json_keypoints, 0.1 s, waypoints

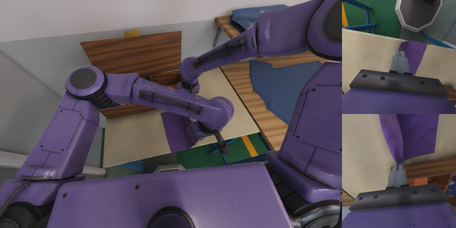R 477 -120 112, 5 0 -100, -12 99 0, 2. L 264 -145 129, 0 0 -100, -12 99 0, 2. Base. Head -6 60. Camera 117 -7 607, 49 -5 -87, -10 -100 0
{"right": {"points": [470.4, -120.1, 232.2, 478.1, -130.8, 112.4, 475.3, -108.6, 112.3]}, "left": {"points": [264.2, -144.8, 248.8, 263.0, -134.1, 128.7, 265.5, -155.9, 128.8]}, "base": [0.0, 0.0, 0.000], "head": [-0.098, 1.050]}

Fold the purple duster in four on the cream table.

{"right": {"points": [468.6, -135.7, 215.1, 479.4, -145.1, 95.5, 476.9, -125.2, 95.4]}, "left": {"points": [266.2, -160.5, 231.1, 264.7, -150.3, 111.2, 267.1, -170.2, 111.1]}, "head": [-0.111, 1.047]}
